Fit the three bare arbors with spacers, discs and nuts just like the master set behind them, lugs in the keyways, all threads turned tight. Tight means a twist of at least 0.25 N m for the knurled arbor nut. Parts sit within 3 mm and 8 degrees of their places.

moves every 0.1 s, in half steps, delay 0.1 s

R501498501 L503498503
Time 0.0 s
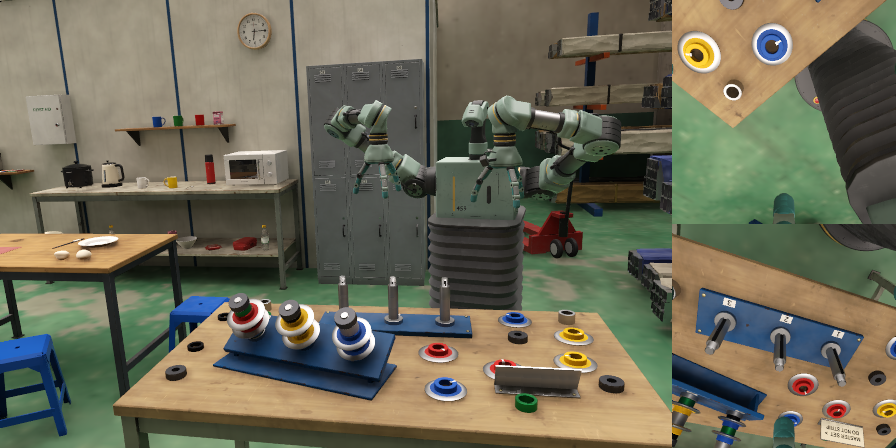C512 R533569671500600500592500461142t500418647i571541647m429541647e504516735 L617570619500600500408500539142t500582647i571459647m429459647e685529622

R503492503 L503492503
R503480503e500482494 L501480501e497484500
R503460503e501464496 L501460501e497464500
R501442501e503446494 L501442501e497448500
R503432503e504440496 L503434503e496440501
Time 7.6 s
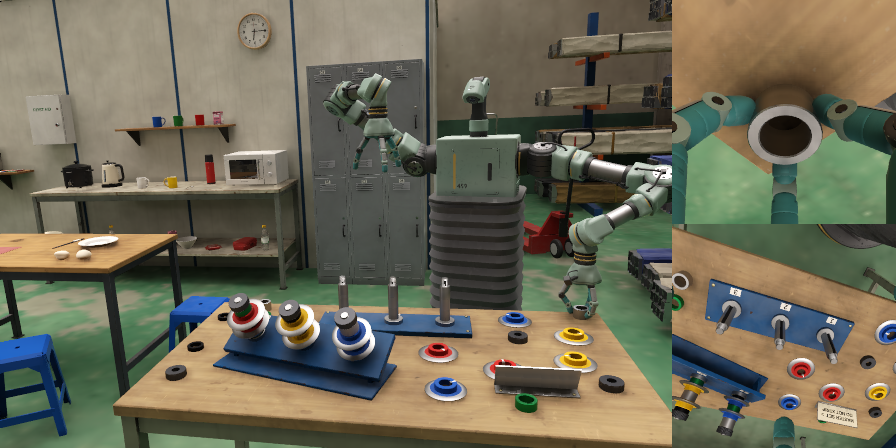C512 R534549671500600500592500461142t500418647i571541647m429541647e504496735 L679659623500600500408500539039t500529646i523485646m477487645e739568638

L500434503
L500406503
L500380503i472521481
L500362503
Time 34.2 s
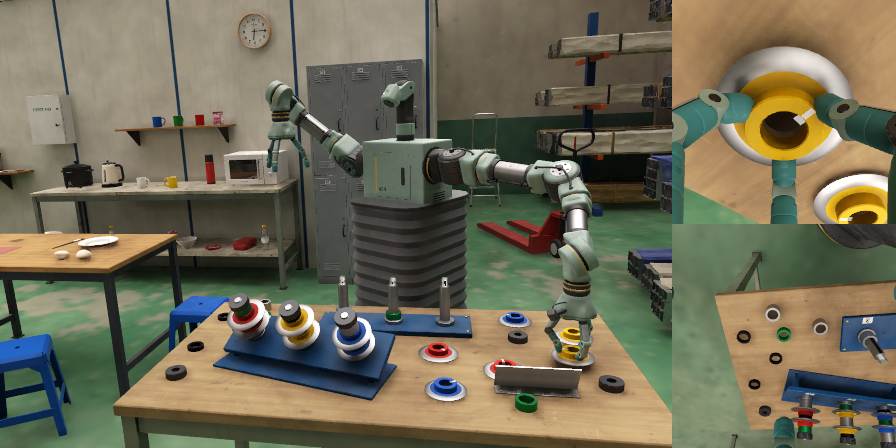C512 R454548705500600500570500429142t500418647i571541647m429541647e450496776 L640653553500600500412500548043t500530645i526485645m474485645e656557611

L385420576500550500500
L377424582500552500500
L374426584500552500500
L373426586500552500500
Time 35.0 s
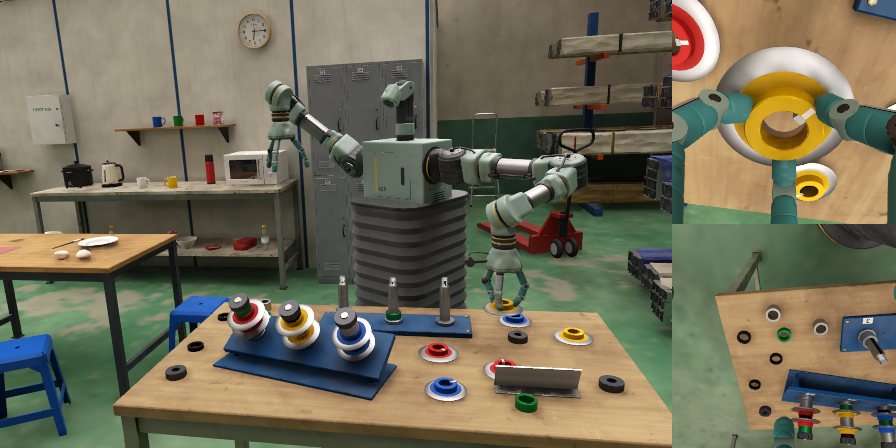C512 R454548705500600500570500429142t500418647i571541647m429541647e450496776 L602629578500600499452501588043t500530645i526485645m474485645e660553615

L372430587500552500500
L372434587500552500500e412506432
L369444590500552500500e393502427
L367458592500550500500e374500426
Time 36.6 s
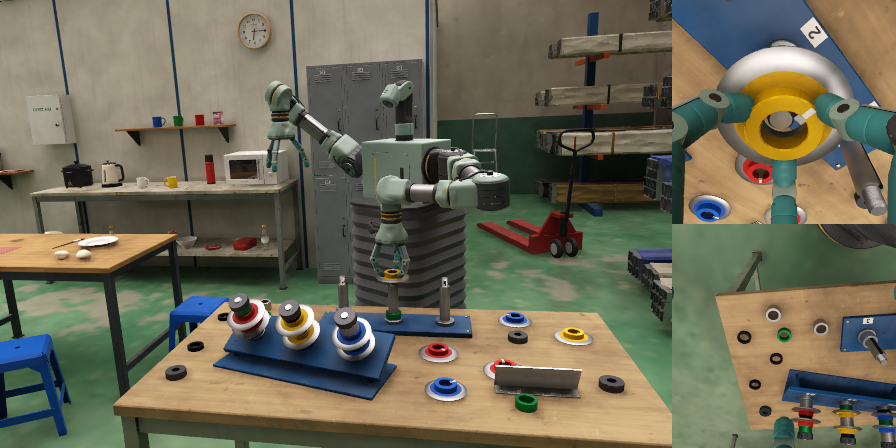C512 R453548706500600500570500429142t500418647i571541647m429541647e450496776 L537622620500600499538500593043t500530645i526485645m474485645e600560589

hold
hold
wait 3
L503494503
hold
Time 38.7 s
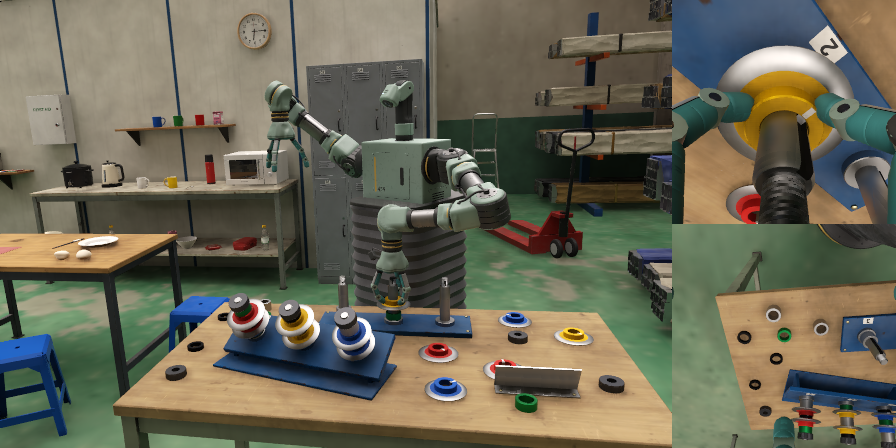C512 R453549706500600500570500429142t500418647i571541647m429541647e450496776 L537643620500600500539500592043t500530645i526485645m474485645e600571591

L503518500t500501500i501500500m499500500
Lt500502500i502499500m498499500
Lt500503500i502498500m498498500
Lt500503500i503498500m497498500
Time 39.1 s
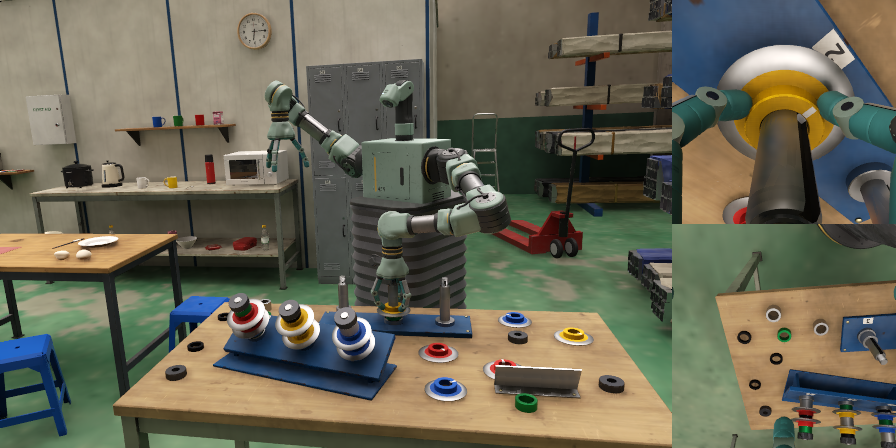C512 R453548706500600500570500429142t500418647i571541647m429541647e450496776 L537646619500600500539500592049t500533646i529485646m472485646e600573591

Lt500508500i507495500m493496500
Lt500506501i508495501m493496501
Lt500505501i508494501m494496501
Li507495501m495497501
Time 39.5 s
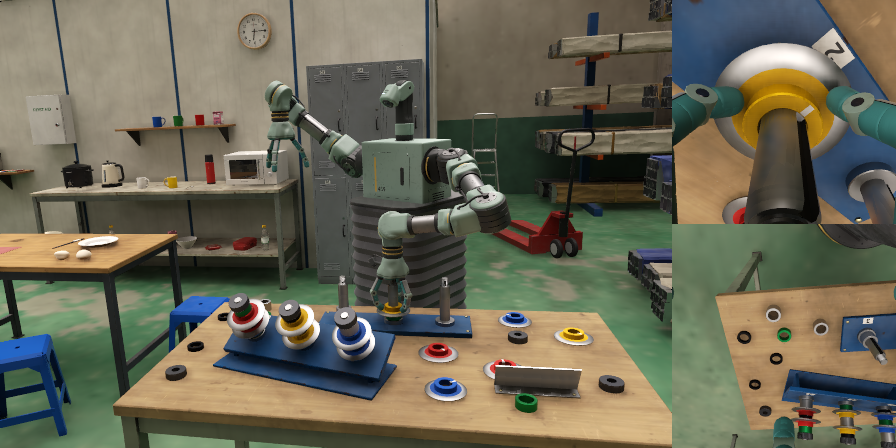C512 R453548706500600500570500429142t500418647i571541647m429541647e450496776 L538646619500600500539500592062t500540646i534481646m467481646e600573591

L501486501500496500500
L501462501500488500500t500501500m497498500
L501426501500474500500i500500501m499499500
L503390503500456500500i497502500m501500500
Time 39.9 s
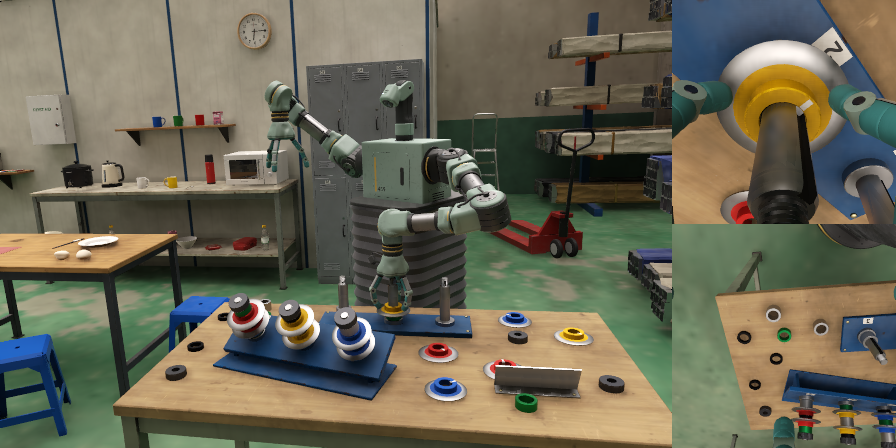C512 R453549706500600500570500429142t500418647i571541647m429541647e450496776 L537643619500600499535500594070t500541647i539477647m463479647e600572591

L504370501500444500500
L506370500500438500500m501501500
L513392490500436500500i498501500m501501500
L525424474500436500500i499501500
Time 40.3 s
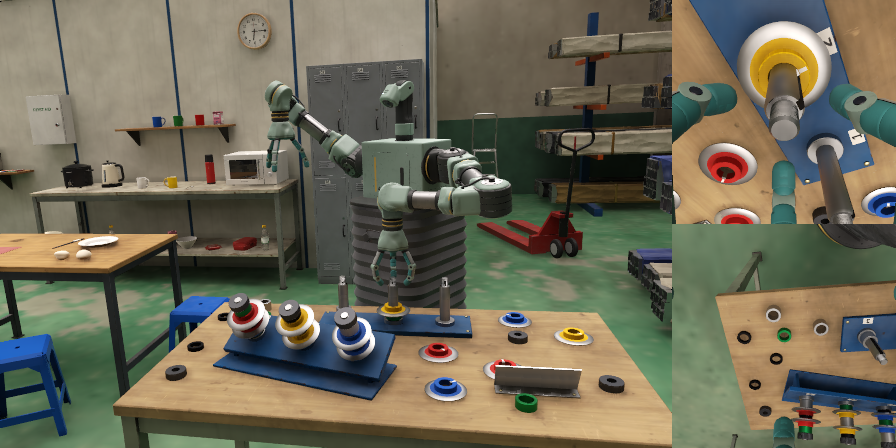C512 R453548706500600500570500429142t500418647i571541647m429541647e450496776 L538624619500600499505501600067t500541647i537479647m464479647e601564589

L544460448500436500500
L564492422500436500500
L582518401500436500500
L594536388500436500500
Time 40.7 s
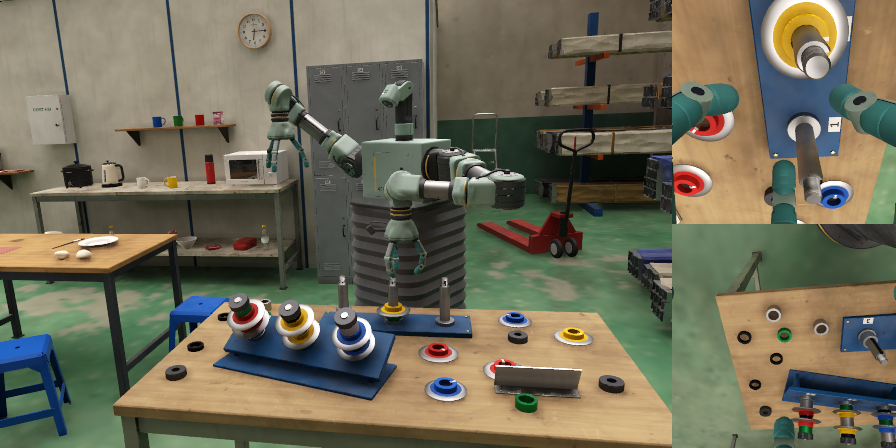C512 R453549706500600500570500429142t500418647i571541647m429541647e450496776 L545617610500600500469500595066t500541647i536479647m464479647e610560590

L601548381500436500500
L601554378500438500500
L601556378499436501500
L601556378497436500500
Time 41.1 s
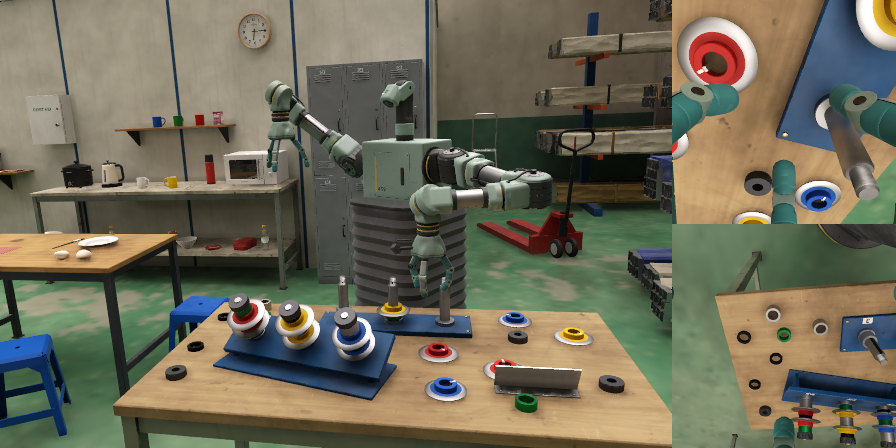C512 R454548706500600500570500429142t500418647i571541647m429541647e450496776 L561625590500600501437499577066t500541647i536479647m464479647e629561595

L601556378497436500500
L601556378499438499500
L600556379499436499500
L600554379497436500500
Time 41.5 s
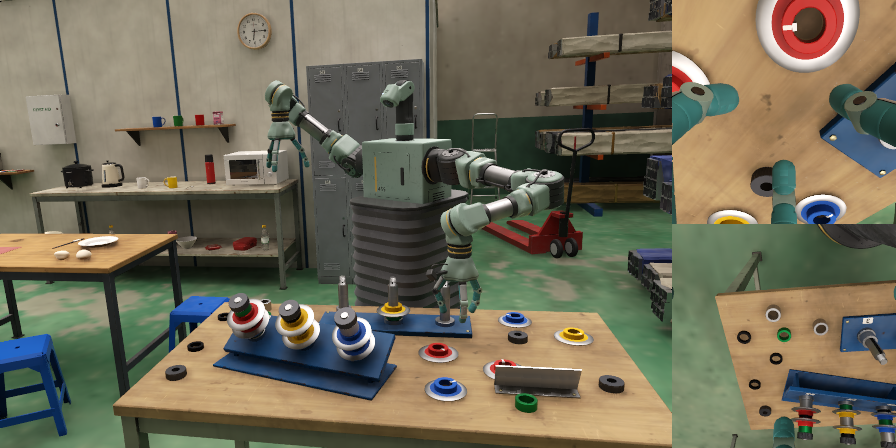C512 R453548706500600500570500429142t500418647i571541647m429541647e450496776 L577635569500600500413500549066t500541647i536479647m464479647e639562600

L595554386497438500500
L587554398497440500500
L569556419499450499500
L547556445499466499500
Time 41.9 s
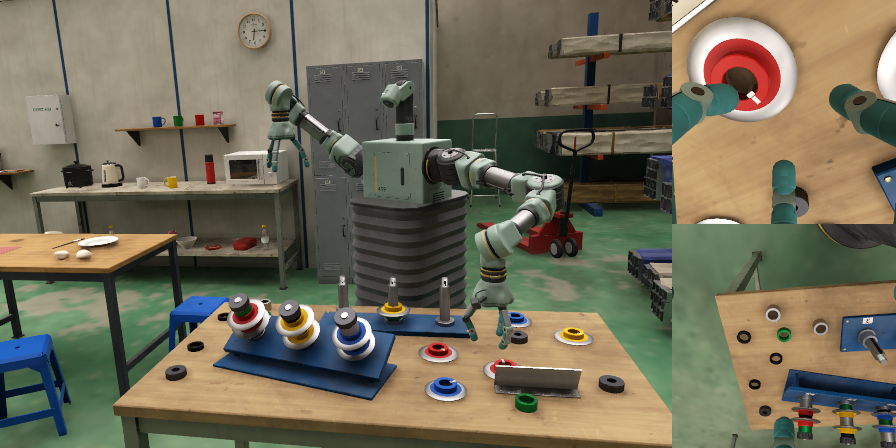C512 R454548705500600500570500429142t500418647i571541647m429541647e450496776 L593645551500600500401500516066t500541647i536479647m464479647e639564600

L526546470
L512528487497494500500
hold
hold
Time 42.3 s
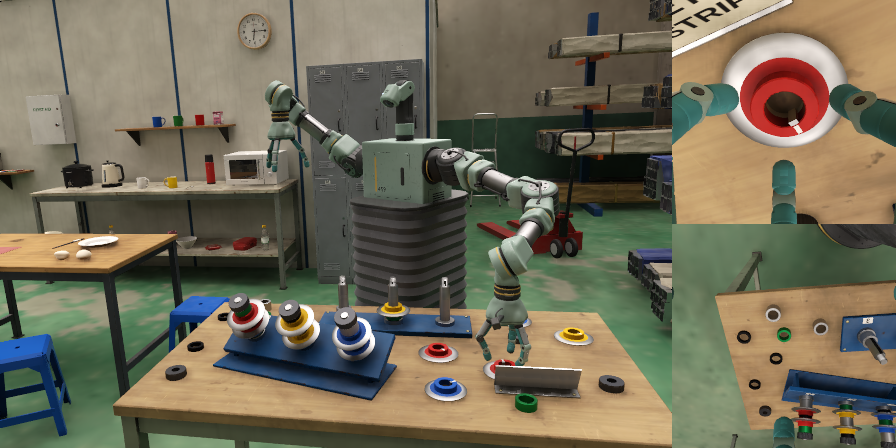C512 R453548705500600500570500429142t500418647i571541647m429541647e450496776 L597653545500600500400500505066t500541647i536479647m464479647e635568599

hold
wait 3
L499496504
L497496503
hold
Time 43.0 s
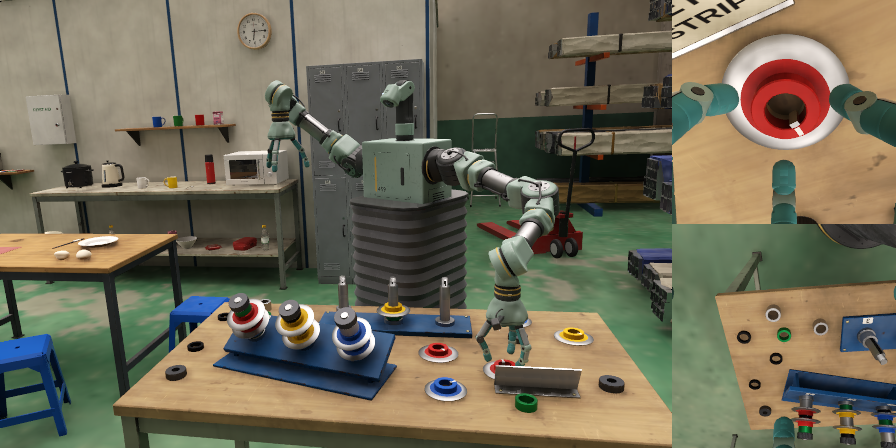C512 R453548705500600500570500429142t500418647i571541647m429541647e450496776 L597653545500600499400500505066t500541647i536479647m464479647e635569599

hold
hold
L499506504
L499516504
L500526503
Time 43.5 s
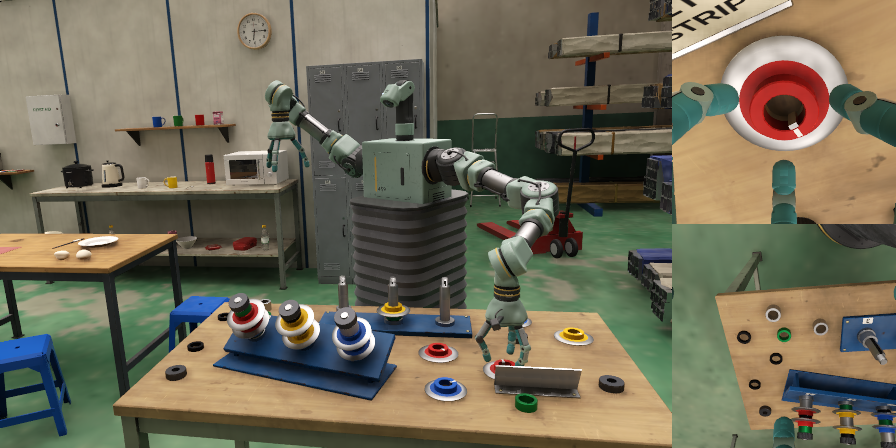C512 R454548705500600500570500429142t500418647i571541647m429541647e450496776 L597653545500600499400500505066t500541647i536479647m464479647e635569599

L500526503t500496500i496502500m504502500
L500522503t500488500i489506500m511506500
Lt500488500
L500506503t500497499i496502499m504502499
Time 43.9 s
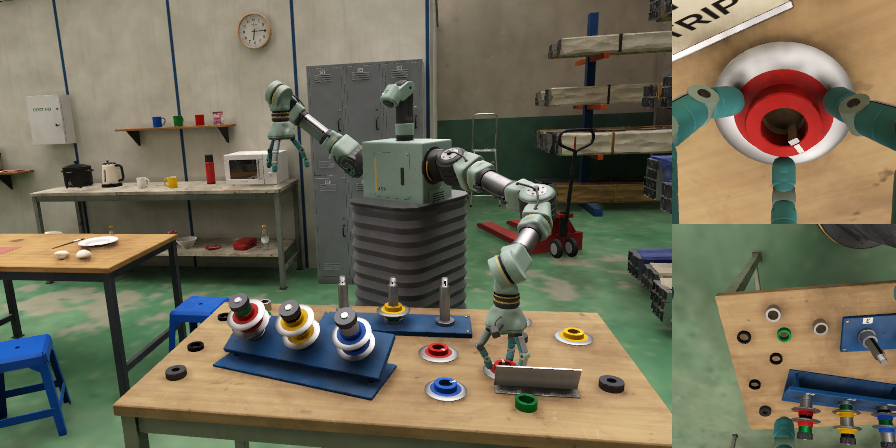C512 R453548705500600500570500429142t500418647i571541647m429541647e450496776 L597658545500600499400500505053t500534647i530482647m470482647e634571599

Lt500489496i485509494m515509494
Lt500479491i473516486m527516486
Lt500472488i466519480m533519481
L500498503
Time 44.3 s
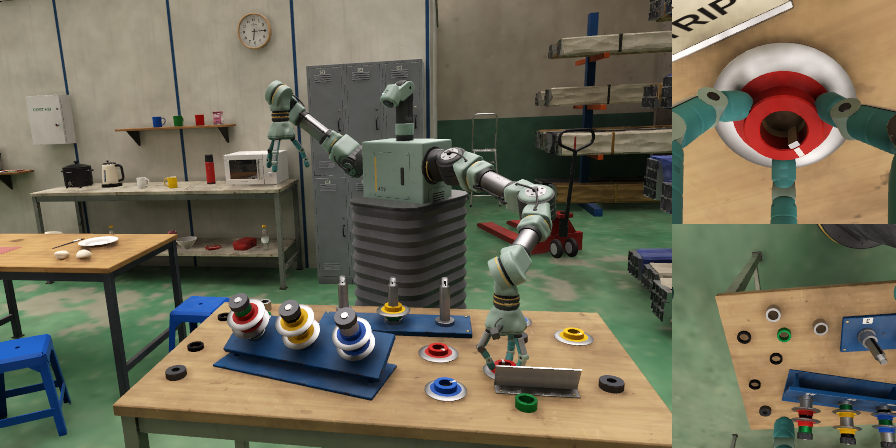C512 R454548706500600500570500429142t500418647i571541647m429541647e450496776 L597659545500600499400500505045t500531646i527485646m474484646e633572599

Li467518481
L500486503
L500464503
L495438509
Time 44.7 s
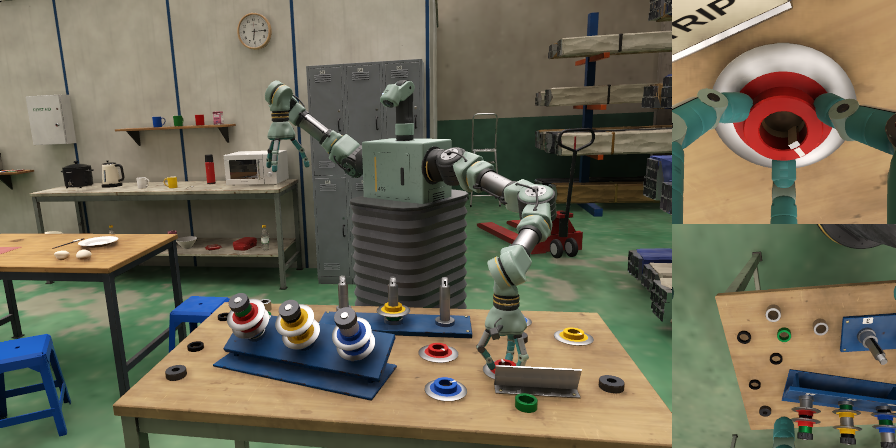C512 R453548705500600500570500429142t500418647i571541647m429541647e450496776 L597658545500600500400500505045t500530646i526484646m473485645e633572599

L483412517499502501500
L461404538500504500500
L433412561500504500500
L407424582500504500500
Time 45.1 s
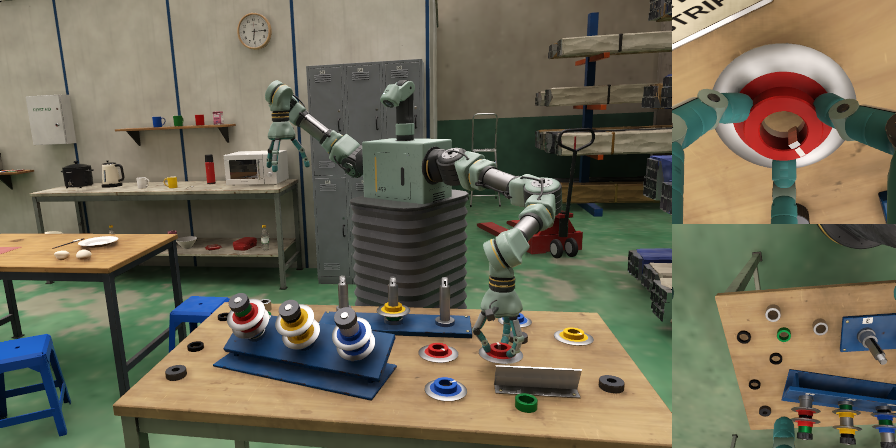C512 R454548705500600500570500429142t500418647i571541647m429541647e450496776 L593646548500600500400500506045t500530646i526484646m473485645e637566600

L390434597500506500500
L380438604
L376438608500506500500
L376438611
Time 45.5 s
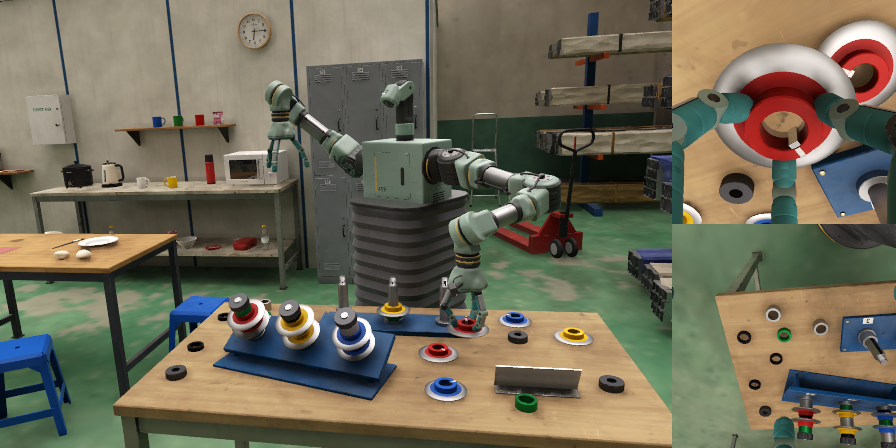C512 R453548705500600500570500429142t500418647i571541647m429541647e450496776 L575636563500600499400500509045t500530646i526484646m473485645e636564599

L376436611500506500500
L378436610
L378436610501506501500
L378438610
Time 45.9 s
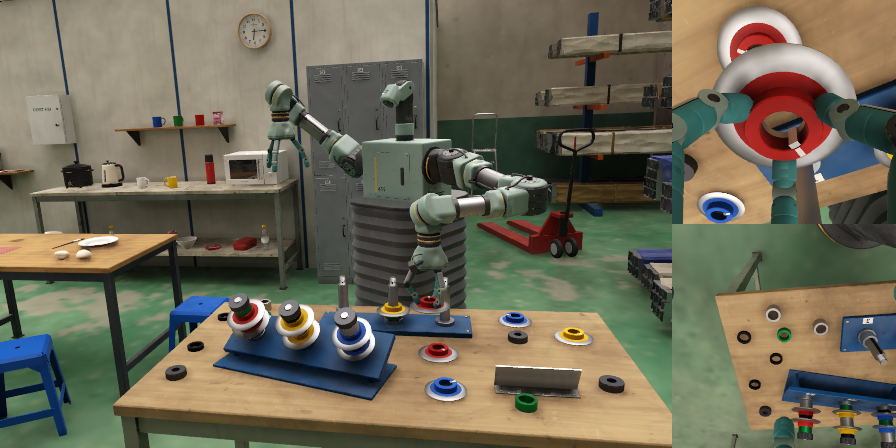C512 R453548705500600500570500429142t500418647i571541647m429541647e450496776 L555627581500600499401500512045t500530646i526484646m473485645e626564595

L376438611501506501500
L376442611500506500500i469520481m533518481
L375448613
L375458613500504500500
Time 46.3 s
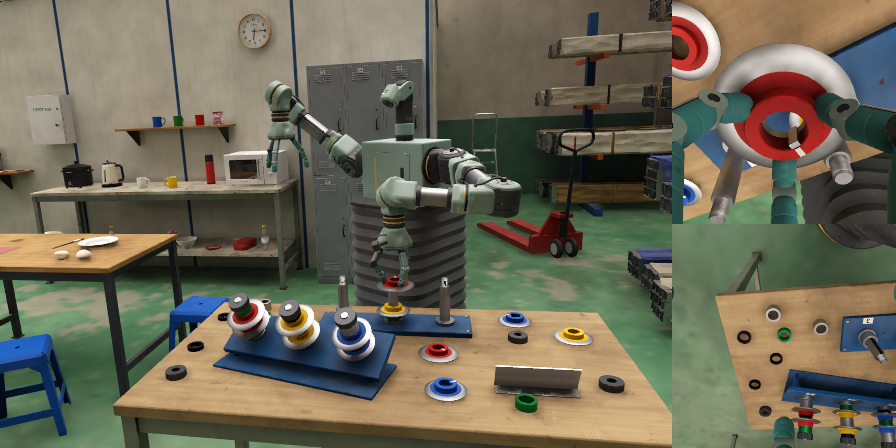C512 R453548705500600500570500429142t500418647i571541647m429541647e450496776 L534618599500600500401500515045t500530646i526485646m474485645e607564590

L372468613500504500500
L376476611500506500500
L385482605500506500500
L404494588
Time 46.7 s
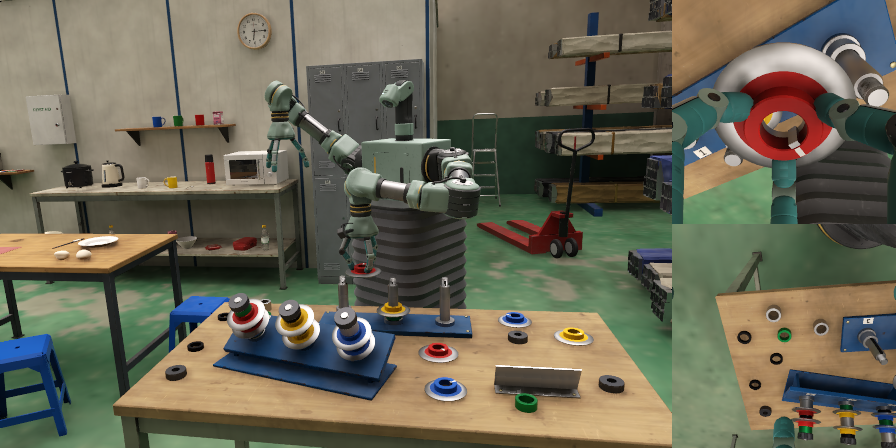C512 R453549706500600500570500429142t500418647i571541647m429541647e450496776 L513614617500600499402501518045t500530646i527485646m474485645e581563590

L429514565501504501500
L457532542
L479542522
L492542509
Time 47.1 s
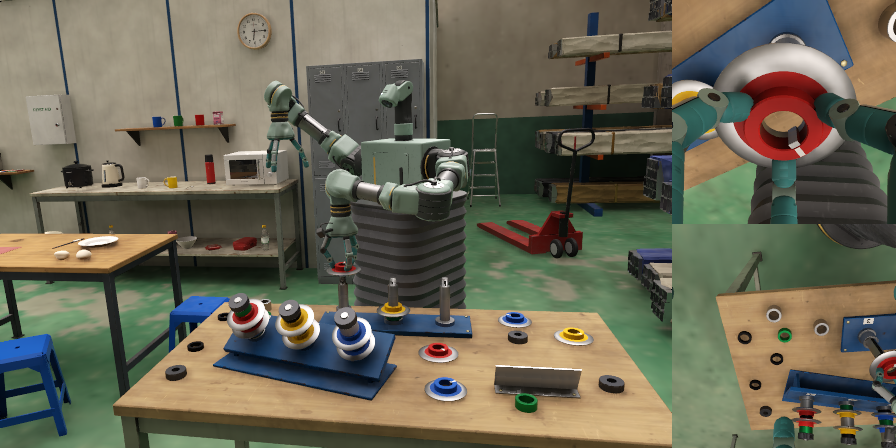C512 R453549706500600500570500429142t500418647i571541647m429541647e450496776 L501617627501600500402501520045t500530646i527485646m474485645e564565595

L500540503
L501532501
hold
hold
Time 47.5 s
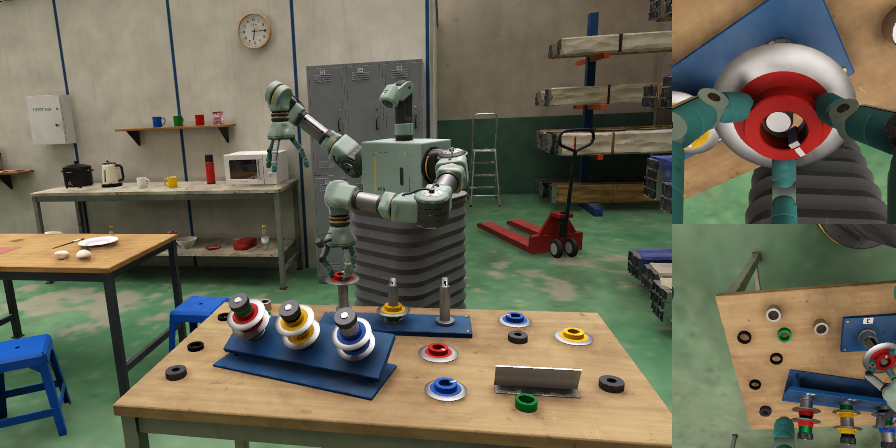C512 R453548706500600500570500429142t500418647i571541647m429541647e450496776 L500624628500600500402500520045t500530646i527485646m474485645e563570597

hold
L504494501
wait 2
L506494497500504500500
L506496494500506500500
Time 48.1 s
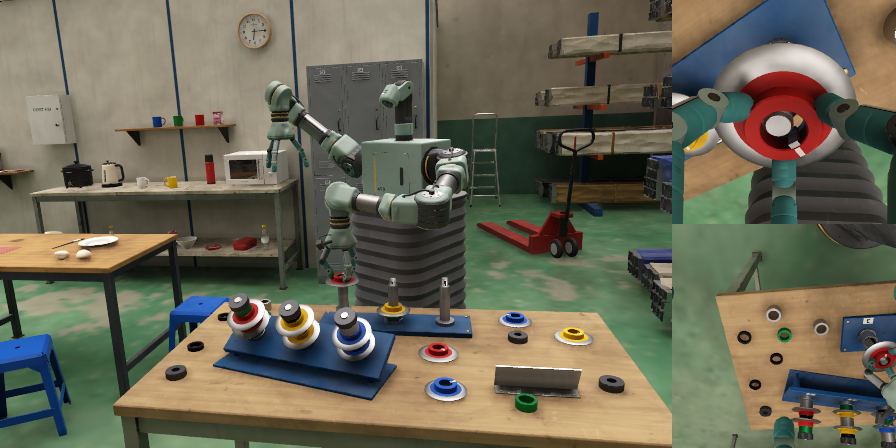C512 R453549706500600500570500429142t500418647i571541647m429541647e450496776 L500625628500600500402500520045t500530646i527485646m474485645e563571597

L506502494
L504510496
L503520500
L503532500e502532507
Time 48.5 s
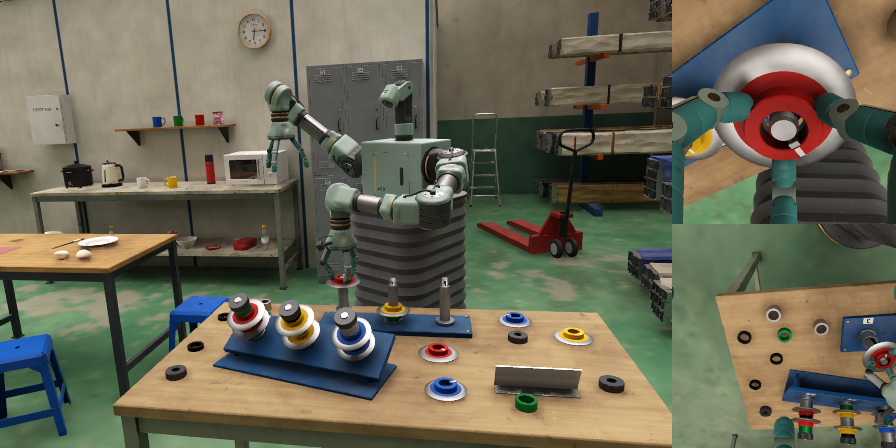C512 R453549706500600500570500429142t500418647i571541647m429541647e450496776 L501626627500600500403500522044t500530646i527485646m474485645e564571596

L504556501e503546511
L504574501
L504576501
L504570501t500480492i475515488m525514488
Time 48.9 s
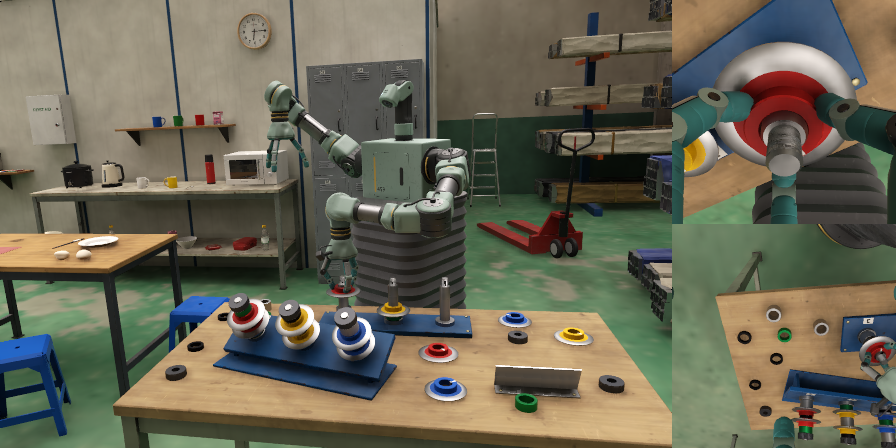C512 R453549706500600500570500429142t500418647i571541647m429541647e450496776 L500634627500600500403500523044t500530646i527485646m474485645e565577598

L504546501t500493498i491505497m509505497
Lt500501500i501500500m499500500
L504504501t500502500i502499500m499499500
Lt500503500i502499500m498498500
